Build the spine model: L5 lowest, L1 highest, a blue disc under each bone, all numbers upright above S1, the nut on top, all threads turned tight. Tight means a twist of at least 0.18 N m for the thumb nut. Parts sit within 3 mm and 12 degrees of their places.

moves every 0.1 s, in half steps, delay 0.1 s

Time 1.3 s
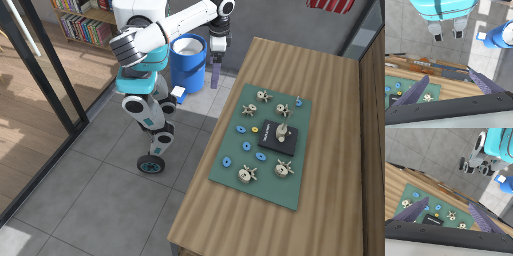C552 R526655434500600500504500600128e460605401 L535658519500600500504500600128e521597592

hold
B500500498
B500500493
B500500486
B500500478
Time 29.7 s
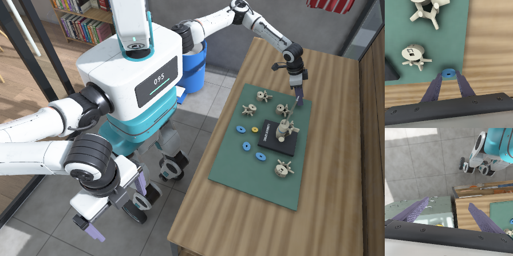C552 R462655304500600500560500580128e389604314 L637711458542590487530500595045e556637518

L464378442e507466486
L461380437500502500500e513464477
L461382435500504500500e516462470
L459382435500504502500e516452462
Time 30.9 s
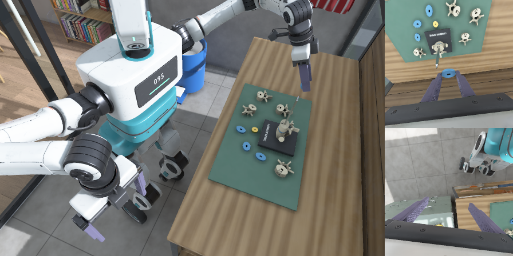C552 R462655303500600500560500580128e389604314 L606649412541590485536499593045e562609493

L485504479
hold
hold
hold
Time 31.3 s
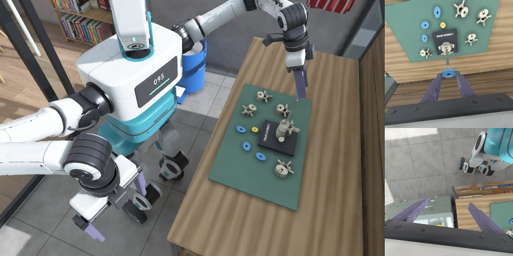C552 R462655304500600500560500580128e389604314 L601649407541590484537500593045e562608489

L500516500500500500507
L500530500
L500530502
L500524502
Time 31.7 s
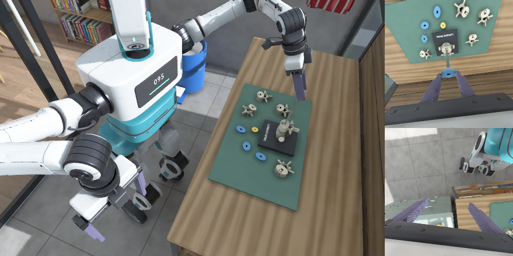C552 R462655304500600500560500580128e389605314 L601653407541590484537500593045e563609490

L500524500
L500524498
L500528500
L500538502
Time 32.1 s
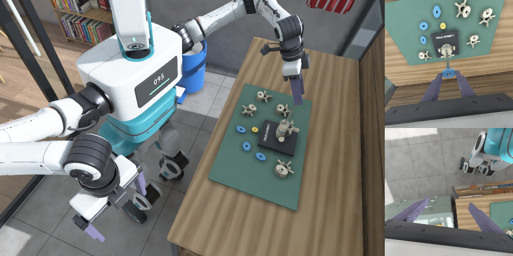C552 R462655304500600500560500580128e389605314 L602658407541590484537500593045e563611491

L500560500e505514505
L500580500
L500590500
L500590500
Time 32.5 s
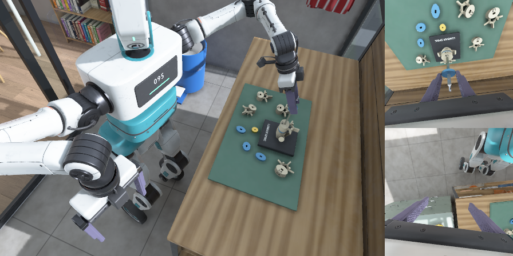C552 R462655304500600500560500580128e389604314 L602673407541590484537500593045e565615492

L500584500
L498574500e506520499
L498552500
L500530500500500500521
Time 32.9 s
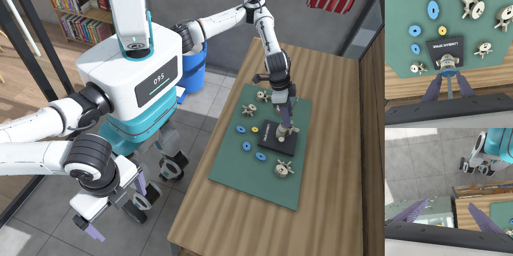C552 R462655304500600500560500580128e389604314 L601690407541590484537500593045e567621492

L500514500
hold
hold
L500502500
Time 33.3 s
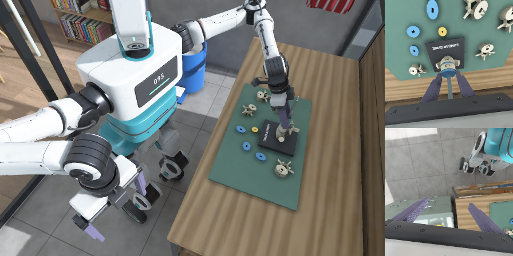C552 R462655304500600500560500580128e389604314 L601693407541590484537500593055e567623492

hold
hold
hold
L474484510500498500500
L445474512500494500504
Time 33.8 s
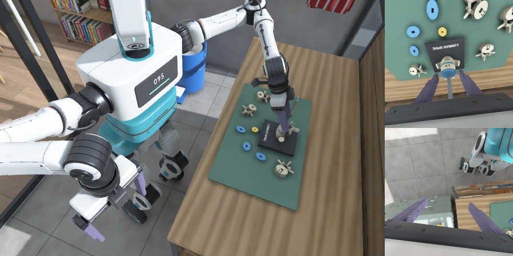C552 R462655304500600500560500580128e389604314 L601693407541590484537500593066e567623492

L435482476500472500500
L439500428500446500500e516462363
L461518392502430498500e508468308
L484528383502424498500e489492295
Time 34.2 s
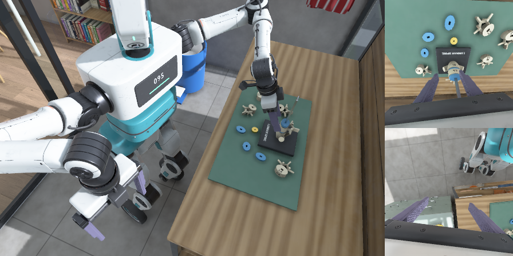C552 R462655304500600500560500580128e389604314 L589690401543590492517500599066e568618480

L502526399500430498500e477520327
L516518416499440496500e467528364
L525518427499446496500
L525530437499454496500
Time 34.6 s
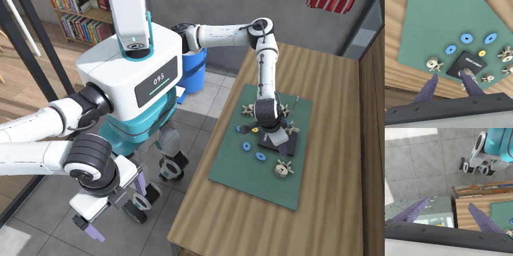C552 R462655304500600500560500580128e389604314 L588695379543589517465499594070e563620441

L524546450498462498500
L524554462498468498500
L519552477500480498500
L510544490
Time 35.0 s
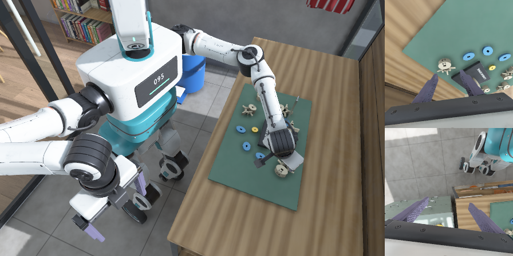C552 R462655304500600500560500580128e389604314 L593703368536589529438499578070e553632421

L506526499
L504508499498500498500
L504500499
hold
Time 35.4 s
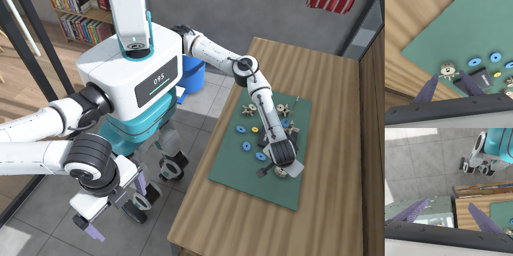C552 R462655304500600500560500580128e389604314 L594709367536588531435500576070e551637417

L500504502
L500520500
L502536500500498500500
L502540500
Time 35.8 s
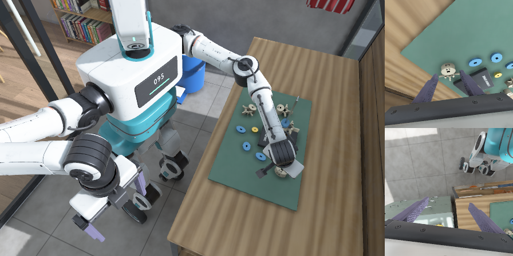C552 R462655304500600500560500580128e389604314 L594711366536588530435500576070e551638417

L500532500
L498518500
L500506500
hold
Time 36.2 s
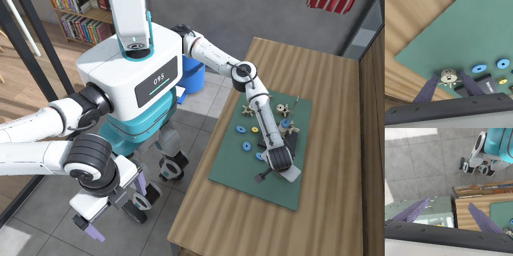C552 R462655304500600500560500580128e389604314 L594718366536588531435500576070e550642416

hold
L500500500500500500472
hold
hold
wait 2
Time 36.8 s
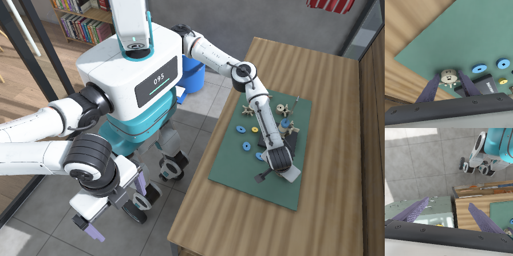C552 R462655304500600500560500580128e389604314 L594718366536588531435500576050e550642416

hold
hold
hold
L500472500500502500500e503476503
L501440504500506500500e513454513
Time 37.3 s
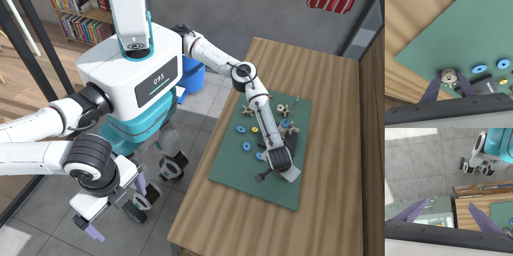C552 R462655304500600500560500580128e389604314 L594718366536588531435500576049e550642416

L505406513500516500500e528428543
L508388525500530502500
L511374530498540502500
L510374535498546502500
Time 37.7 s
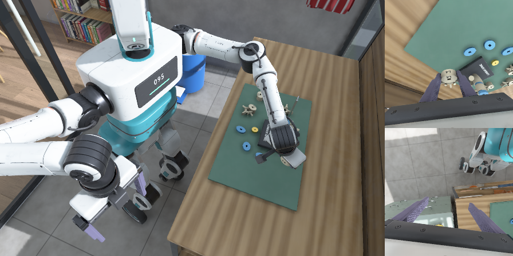C552 R462655303500600500560500580128e389605314 L595696370540588524449500586049e556628425

L510376537500548502500e522424589
L511378539503548503500e512432588
L510382545503550503500e508444592
L510388555500550502500e507456603
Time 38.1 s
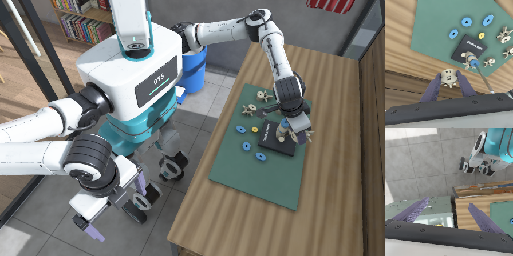C552 R462655303500600500560500580128e389604314 L597669378545589508483500599049e562611445

L510402572500552502500e508472617
L509420586500552502500e506490626
L508452592500544502500e502508620
L507478587502536502500e499520605
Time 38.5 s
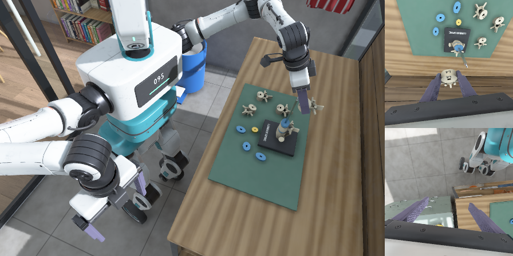C552 R462655304500600500560500580128e389604314 L600650394544589489522501598049e563605471

L504494565502524502500e496520575
L503502542502514502500
L502504520
hold
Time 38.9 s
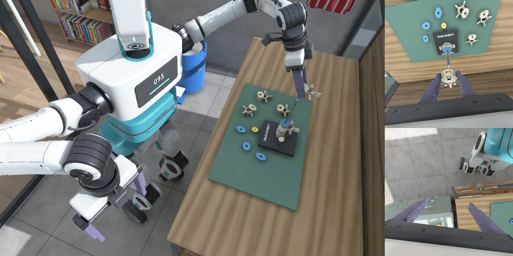C552 R462655304500600500560500580128e389605314 L600649407541590483537500593049e563609489

hold
L500516500500498500507
L500532502
L500536502500498500500
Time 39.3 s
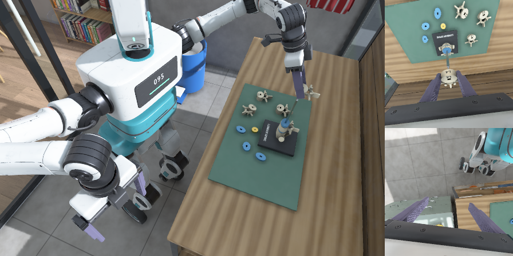C552 R461655304500600500560500580128e389604314 L600651407541590484537500593049e563610489

L500530500
L500526498
L500528500
L500542500
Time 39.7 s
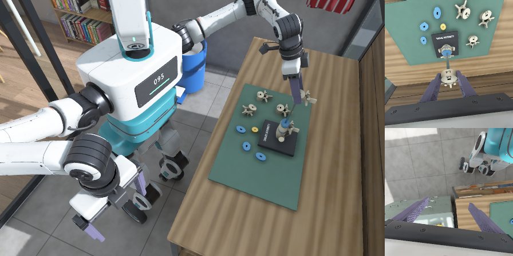C552 R462655304500600500560500580128e389604314 L601658407541590484536500593049e564613490

L500560500
L500582500e506524509
L500596500e507528511
L500596500e508532506
